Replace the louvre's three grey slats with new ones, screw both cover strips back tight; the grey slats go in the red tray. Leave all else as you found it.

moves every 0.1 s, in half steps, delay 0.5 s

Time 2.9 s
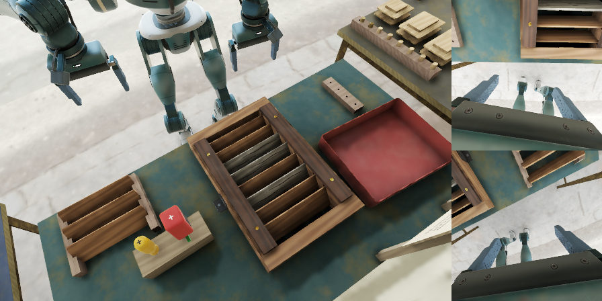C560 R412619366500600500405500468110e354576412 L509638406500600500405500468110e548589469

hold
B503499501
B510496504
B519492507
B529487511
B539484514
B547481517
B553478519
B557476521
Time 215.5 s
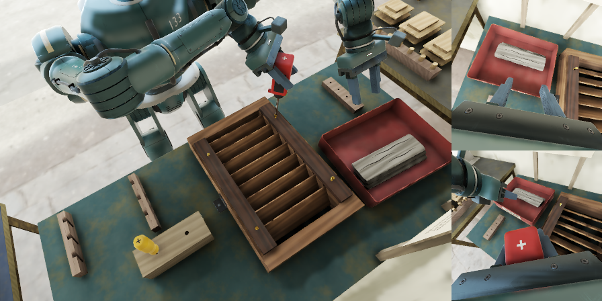C560 R530625376567570477468500405042e444579332 L581641370529582451414500449056e557607471

hold
hold
hold
hold
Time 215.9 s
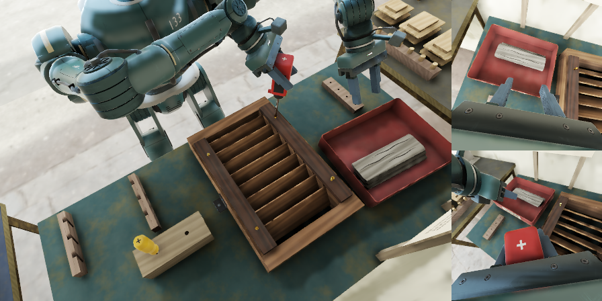C560 R530626376567570477468500405042e444579332 L581641370529582451414500449056e557607471

R502526501
R502528501
hold
R501528498502500501500
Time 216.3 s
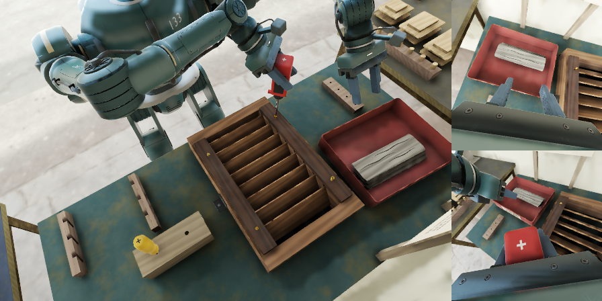C560 R530626376567570477468500405042e444579332 L581641370529582451414500449056e557607471

hold
R502528501
R502528501
R502528501
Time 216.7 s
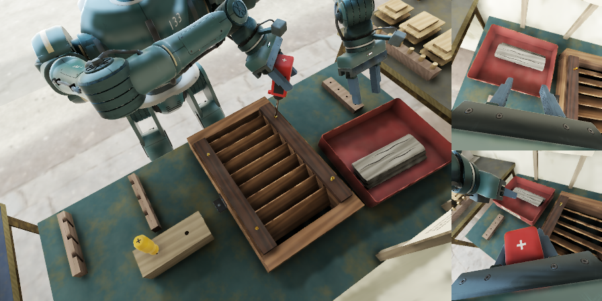C560 R530627376567570477468499405042e445580332 L581641370529582451414500449056e557607471

hold
hold
hold
hold
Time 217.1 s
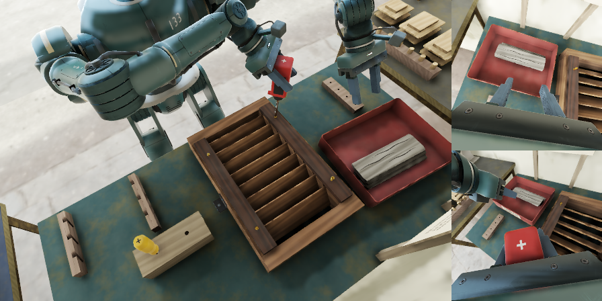C560 R530627376567570477468500405042e445580332 L581641370529582451414500449056e557607471

R501512498
R501500498
R503498499501498503500
R502492501502494501500
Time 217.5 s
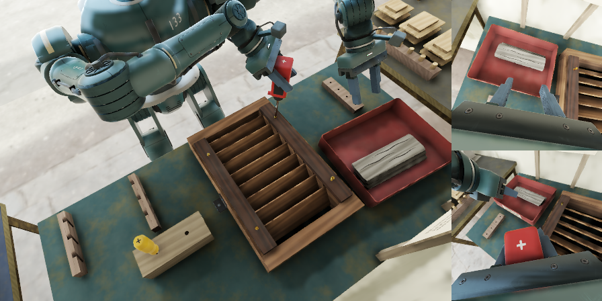C560 R530627376568570478469500405042e444580332 L581641370529582451414500449056e557607471

R500470500
R503450492
R521456461498502499500
R540474430500504500500
R552488409500506500500 L500502500
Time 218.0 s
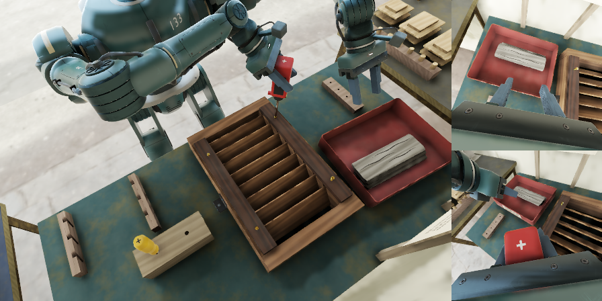C560 R531627376567571479470500404042e444580331 L581641370529582451414500449056e557607471

R555496407500508500500
R555498407498508499500
R555500404500508500500
R555498404500506500500
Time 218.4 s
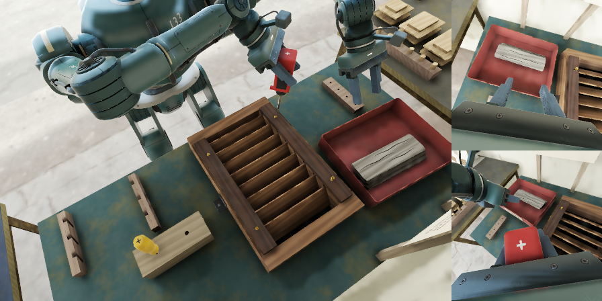C560 R534619371568571479471500404042e442578330 L581641370529582451414500449056e557607471

R555498404498506499500
R554498409498506499500
R552498412498506499500
R540502433500506500500
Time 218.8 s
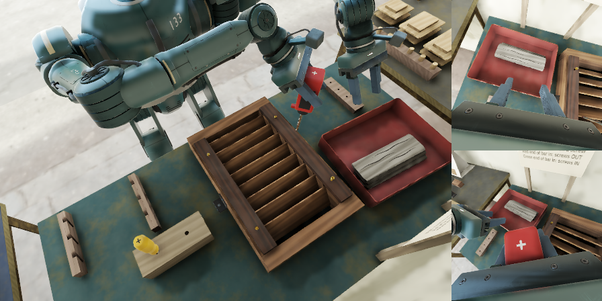C560 R546619351566571475465500406042e443583329 L581641370529582451414500449056e557607471

R525504459
R513504480
R507502490
hold
